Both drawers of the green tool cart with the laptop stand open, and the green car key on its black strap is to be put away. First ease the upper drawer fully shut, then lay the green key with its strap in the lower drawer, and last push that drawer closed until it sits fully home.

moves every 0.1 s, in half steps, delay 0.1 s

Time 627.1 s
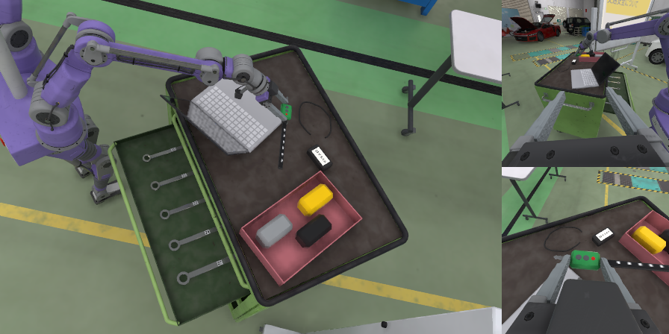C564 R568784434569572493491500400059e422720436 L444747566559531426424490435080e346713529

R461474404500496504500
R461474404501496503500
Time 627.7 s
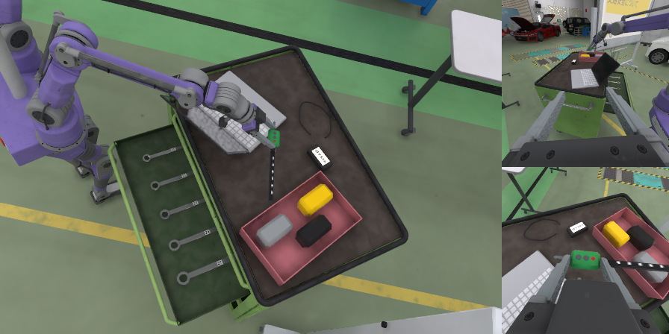C564 R554776402567575498497500400059e412714428 L444747566559531426424490435080e346713529

R454484406499494502500
R451488407501494503500
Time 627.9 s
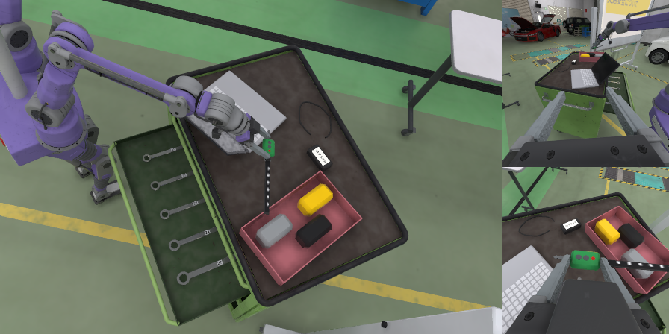C564 R549773392566575499499499400059e410714426 L444747566559531426424490435080e346713529

R447494407501494503500
R444502408499494502500
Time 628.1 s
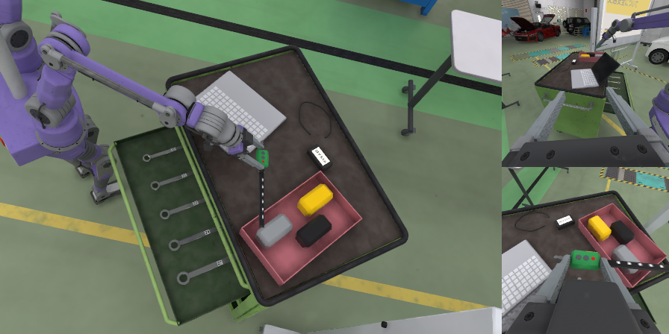C564 R544772382565576501502500400059e408713424 L444747566559531426424490435080e346713529

R442510412499492502500
R440518417499492502500
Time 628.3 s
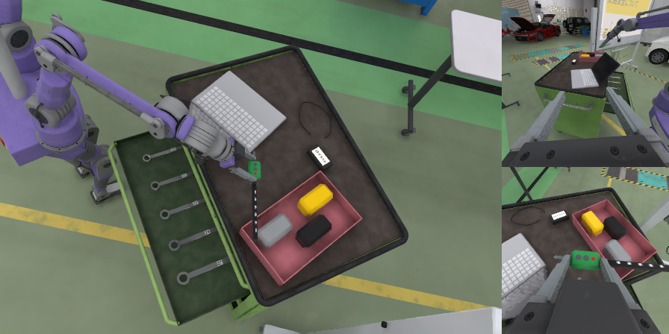C564 R537773371565576503504500400059e407713421 L444747566559531426424490435080e346713529

R437526420500492500500
R433536427500492500500
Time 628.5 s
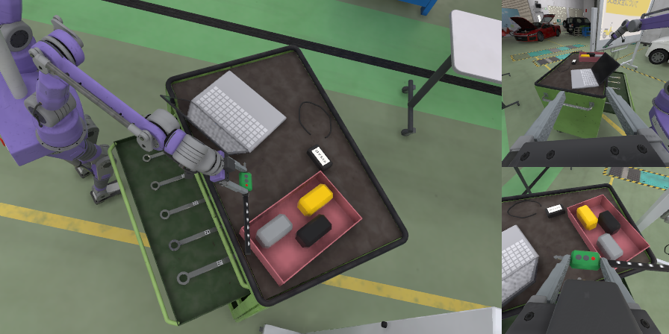C564 R530775362565576505508500400059e406713419 L444747566559531426424490435080e346713529

R432546436500490500500
R433556444500490500500
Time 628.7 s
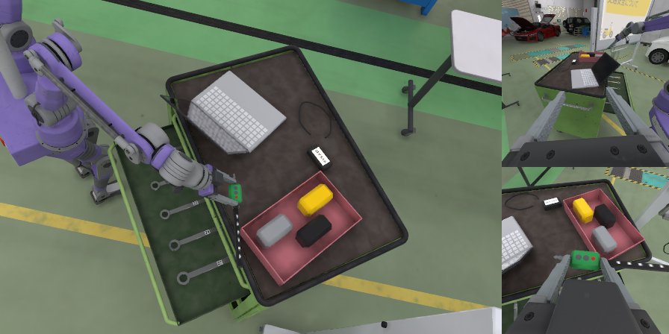C564 R525778356565576506510500401059e405713417 L444747566559531426424490435080e346713529

R432566451500492500500
R433572458500492500500
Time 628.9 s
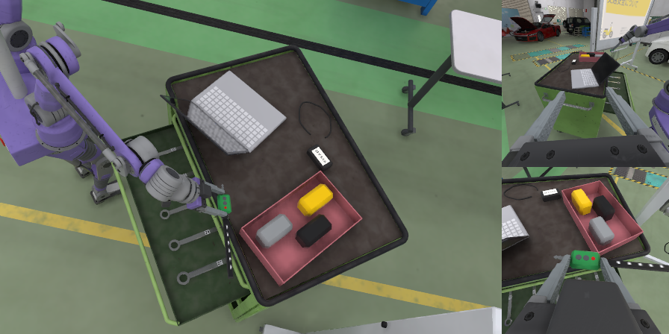C564 R515786349565575510515500401059e404714413 L444747566559531426424490435080e346713529

R435576463500492500500
R438580467500492500500
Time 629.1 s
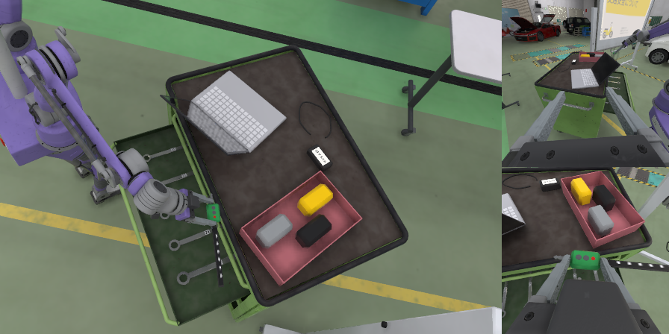C564 R508795344565575512518500402059e405715410 L444747566559531426424490435080e346713529

R442582468499492502500
R446584470499492502500
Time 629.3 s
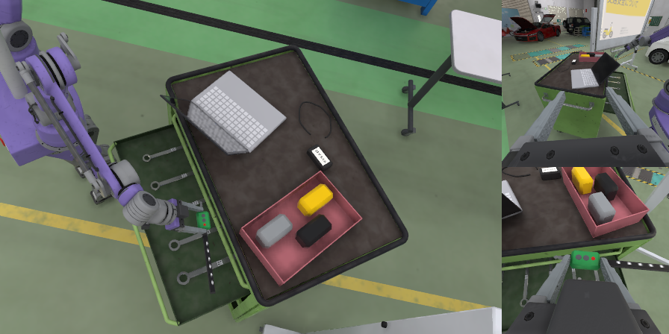C564 R501804340565575513521500402059e406716405 L444747566559531426424490435080e346713529

R447588472500492500500
R448590475500494500500
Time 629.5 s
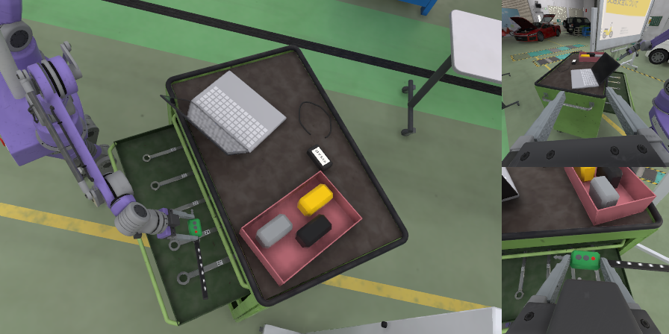C564 R497811338565575515523499403059e406718402 L444747566559531426424490435080e346713529

R449590476500494500500
R451592477500494500500
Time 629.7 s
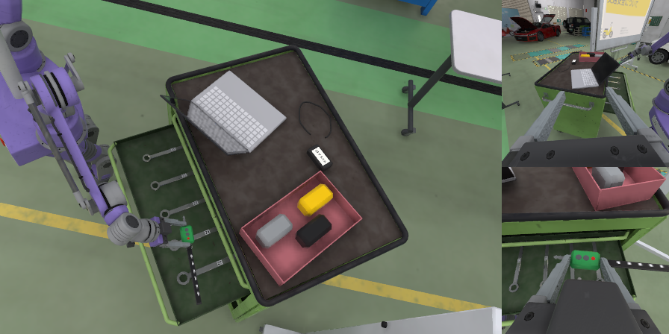C564 R491821335565574517525499403059e408721396 L444747566559531426424490435080e346713529

R455594478499494502500
R457594479501494503500
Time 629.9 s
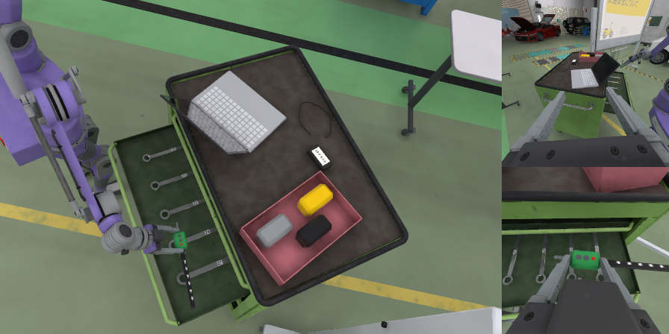C564 R484834332565574518528499404059e410728386 L444747566559531426424490435080e346713529

R458596482502496501500
R463598484500496500500
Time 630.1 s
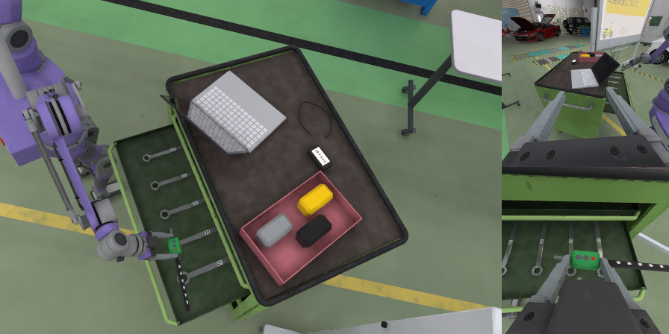C564 R479845330564574520530500405059e411735379 L444747566559531426424490435080e346713529

R471600487
R483600493499498502500
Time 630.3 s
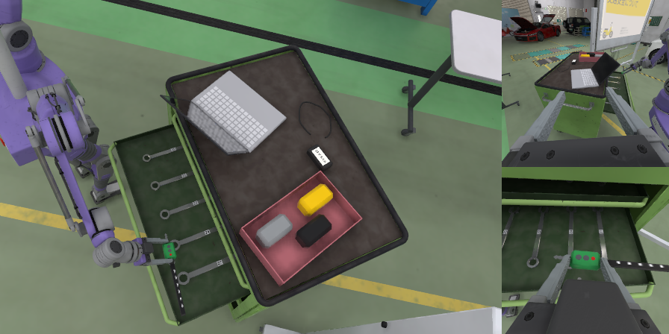C564 R476853328564574521531500405059e411739375 L444747566559531426424490435080e346713529

R493596497
R498580499
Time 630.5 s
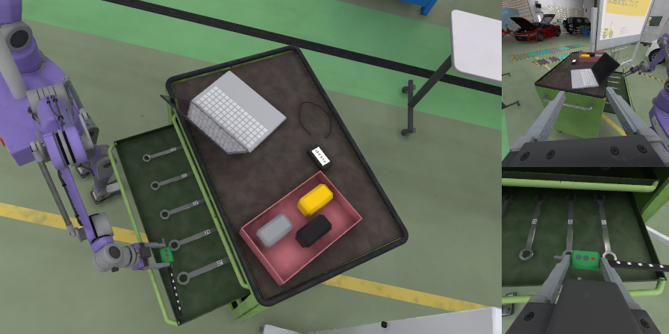C564 R474867327564574521532500405059e414751367 L444747566559531426424490435080e346713529

R499562502
R499542502
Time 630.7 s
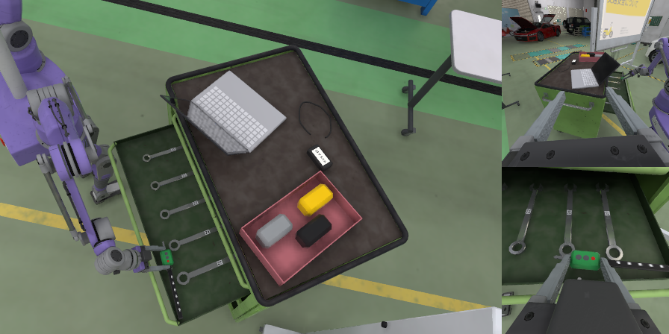C564 R474875327564574521532500405059e415757364 L444747565559531426424490435080e346713529

R500528500
R500522500
